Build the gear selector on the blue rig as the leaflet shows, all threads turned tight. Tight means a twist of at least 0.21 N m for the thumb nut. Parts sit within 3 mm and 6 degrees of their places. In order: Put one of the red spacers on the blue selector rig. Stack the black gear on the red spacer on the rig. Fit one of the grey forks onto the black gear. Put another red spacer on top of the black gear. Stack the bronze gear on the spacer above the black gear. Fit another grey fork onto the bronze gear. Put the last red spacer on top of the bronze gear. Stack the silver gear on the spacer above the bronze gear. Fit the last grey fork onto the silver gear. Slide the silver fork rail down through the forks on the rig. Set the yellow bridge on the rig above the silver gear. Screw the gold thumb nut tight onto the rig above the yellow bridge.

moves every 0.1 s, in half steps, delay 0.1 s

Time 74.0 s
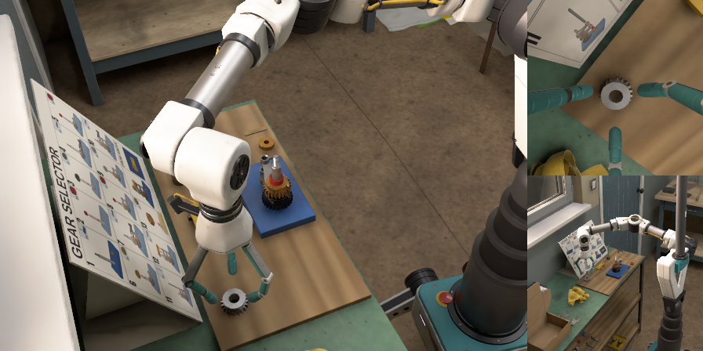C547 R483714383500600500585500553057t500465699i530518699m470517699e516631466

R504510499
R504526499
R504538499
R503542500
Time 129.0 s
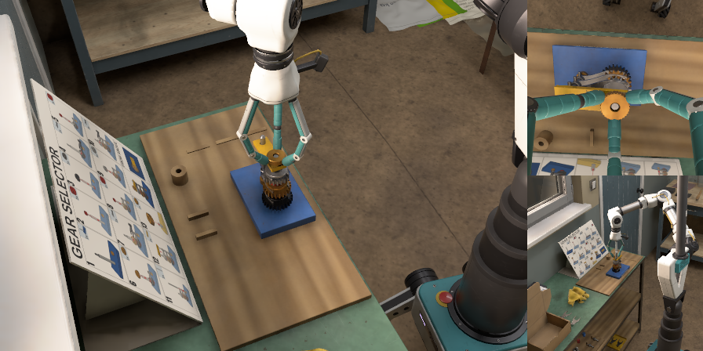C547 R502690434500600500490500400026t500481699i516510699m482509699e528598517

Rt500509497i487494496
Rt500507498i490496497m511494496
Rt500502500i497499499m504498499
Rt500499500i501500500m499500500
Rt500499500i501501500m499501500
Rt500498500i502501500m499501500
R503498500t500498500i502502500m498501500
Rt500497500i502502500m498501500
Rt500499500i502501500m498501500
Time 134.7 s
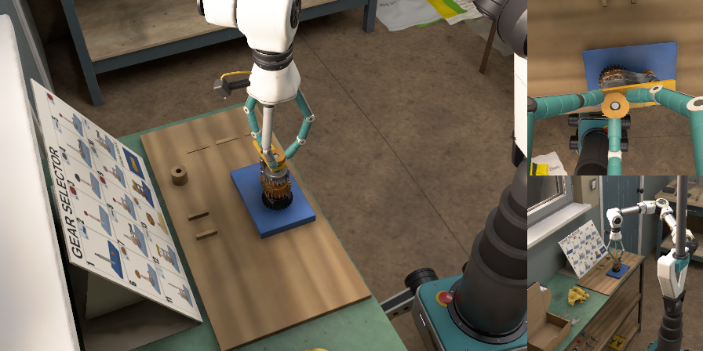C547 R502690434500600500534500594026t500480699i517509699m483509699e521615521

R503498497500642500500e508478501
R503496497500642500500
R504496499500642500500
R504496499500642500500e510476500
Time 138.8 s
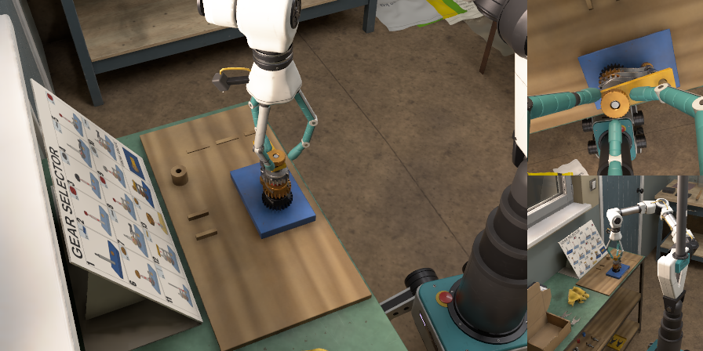C547 R502690434501600500533500595037t500475699i522513699m478513700e521615521

R503498500498358501500
R504496499498356501500
R504498499500358500500
R502498499501358502500e496518501
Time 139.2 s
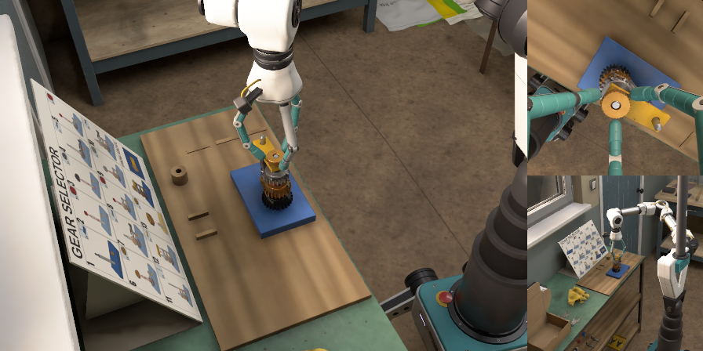C547 R502690434500600500459500591037t500475699i522513699m478513700e520619521

R502500499501358502500
R503498497500358500500
R503498497500358500500
R502498499500358500500e496516501
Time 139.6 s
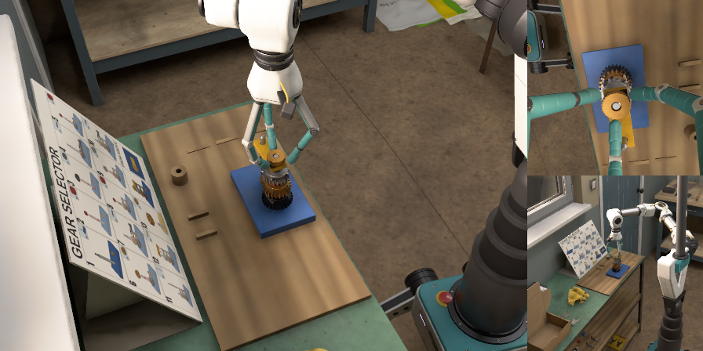C547 R502690434500600500402500518037t500475699i522513699m478513700e519622521

R502498499500358500500
R503496497500364500500t500501501i498499501m503498500
R503498497500404500500t500504501i496498501m505497500
Rt500504500i496498500
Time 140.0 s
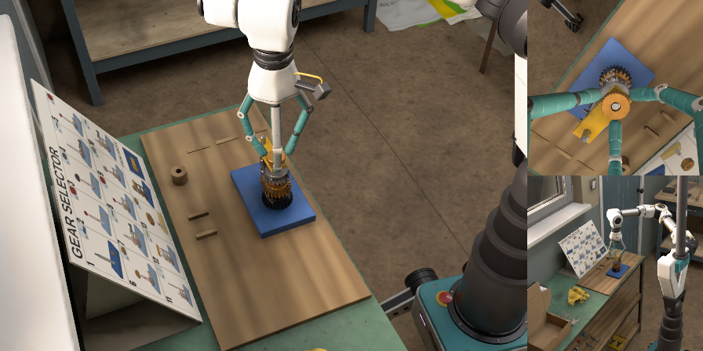C547 R502690434500600500420500439035t500476700i521512700m480512700e518625521

Rt500502499m502499499
Rt500505498i493496497m507496497
Rt500506498i492495497m509495497
R503498497500508500500t500504499i494496498m507497498
R504496499500548500500t500505499i493496498m509496498
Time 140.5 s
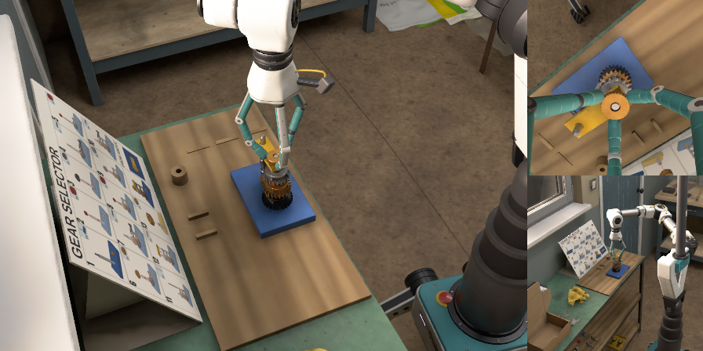C547 R502690434500600500429500430028t500480699i518510699m481510699e518626521

R504496499500592500500t500506498i491495497m510496497e504488505
R503498497501626502500t500506498m511494497
R503498497500638500500i489496497m509492497
R503498497500642500500i489497497e505486503
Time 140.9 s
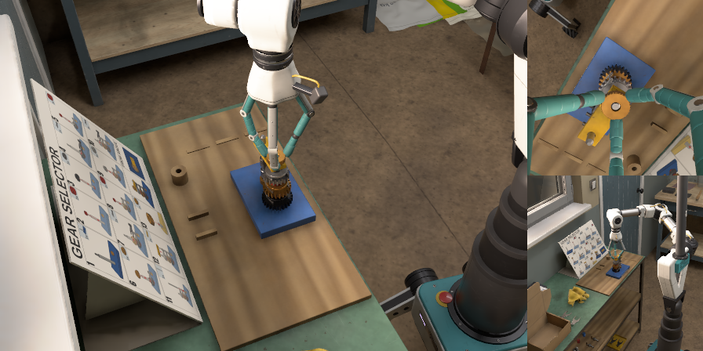C547 R502690434500600500406500467027t500481698i518509699m483511699e519624521

R502496499500642500500m508491497
R504496499500642500500i489497497
R504498499500642500500e507482505
R504498499500644500500
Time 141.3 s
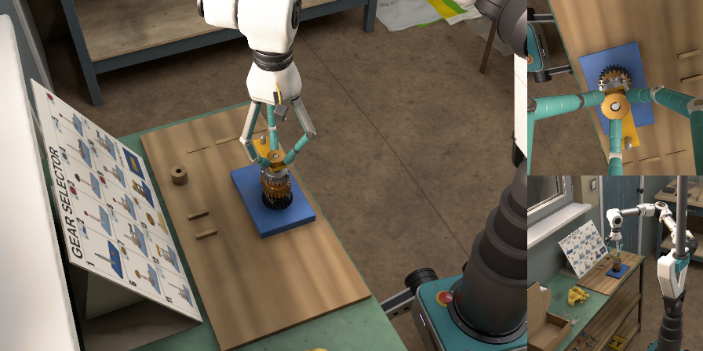C547 R502690434500600500413500550027t500480698i518510699m483510699e519621521

R504496499500644500500i488497496m509491496
R504498499500642500500t500508498i486496496m511491496
R504496499500642500500t500509498i485495495m512490495e508478504
R504498499500642500500i484495495m513489495
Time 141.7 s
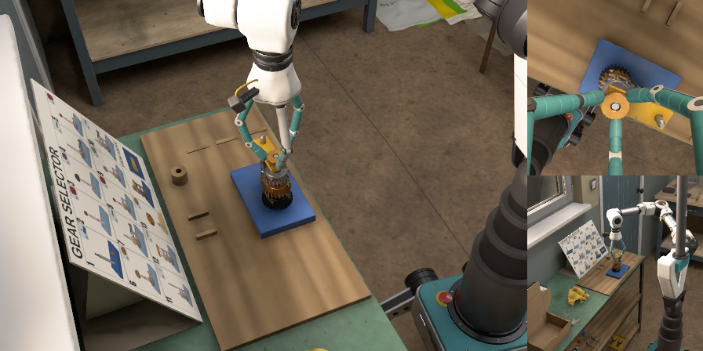C547 R502690434500600500481500598027t500480698i518510699m483510699e520618521

R504496499500642500500t500510497
R504498499500642500500i484496495
R504498499500642500500m512490495e509476498
R504496499500642500500
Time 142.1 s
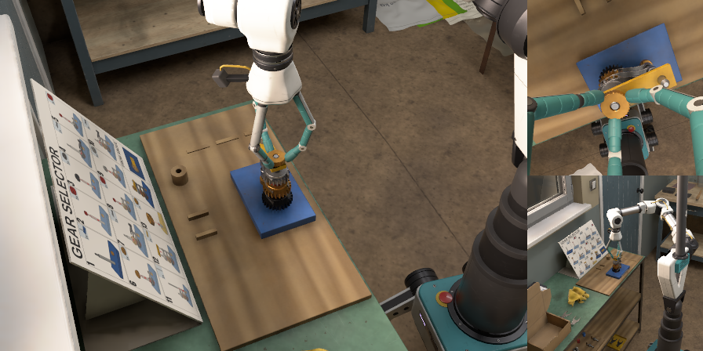C547 R502690434500600500562500579026t500480698i517509699m483509699e521614521

R504496499500642500500
R503496497500642500500
R503498497500642500500
R503498497500644500500t500508498i489497497m511492496e511472494
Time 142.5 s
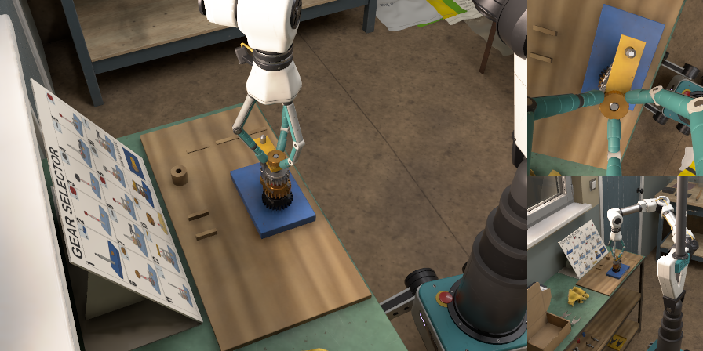C547 R502690435500600500599500515026t500480698i516510699m482509699e523610521

R503496497500644500500t500506499i491498498m509493497
R503496497500642500500
R503498497500642500500
R502498499500642500500t500507498e512472493
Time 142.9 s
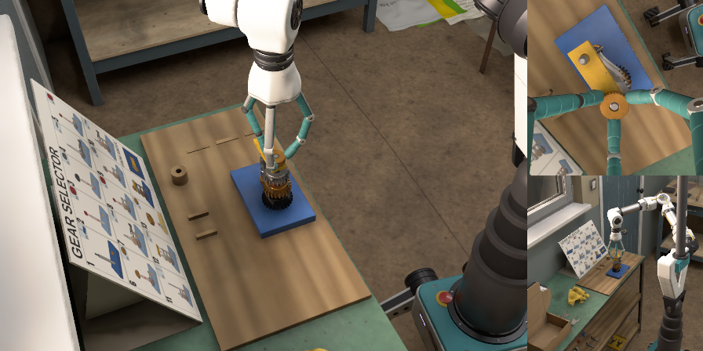C547 R502690434500600500568500427027t500480699i516510699m482509699e525604519

R502498499500634500500
R503498497500594500500
R504498499500550500500
hold
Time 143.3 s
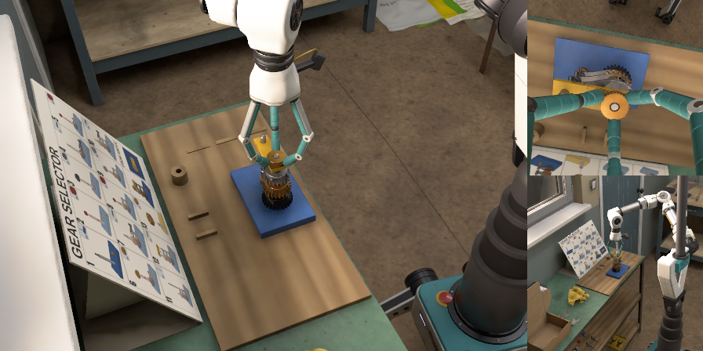C547 R502690434500600500503500400027t500480699i516511699m482509699e527599518

Ri492496497
hold
Rt500505499i494497498m508495497
Rt500502499i498499499m503498499
R502496499t500499500i500501500m499500500
Ri501501500m499500500
Rt500498500i502501500m499501500
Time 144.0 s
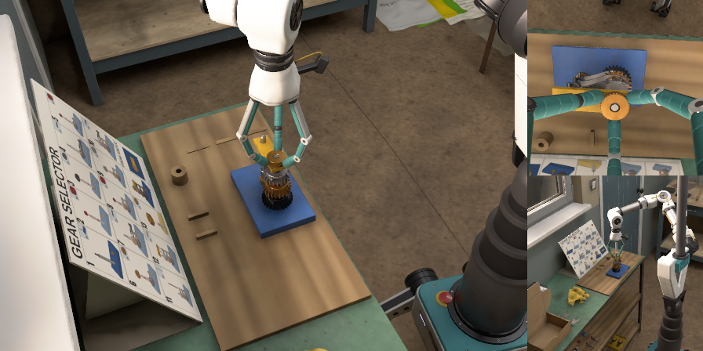C547 R502690434500600500490500400029t500479699i517511699m481510699e527599518

Rt500497500i502501500m498501500
hold
Ri503501500m498501500
R503498497500492500500m499501500
R504498499500452500500t500499501
R504498499500406500500m500501500
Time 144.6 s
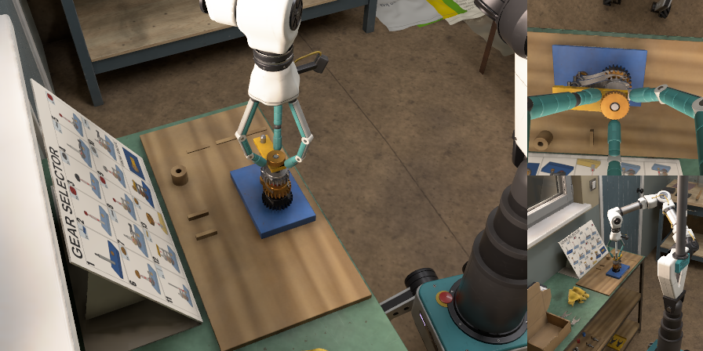C547 R502690434500600500493500400036t500476699i521513699m478512700e527599518

R502498499500374500500e488530510
R502498499500362500500
R502498499500358500500i501499501
R504498499500358500500
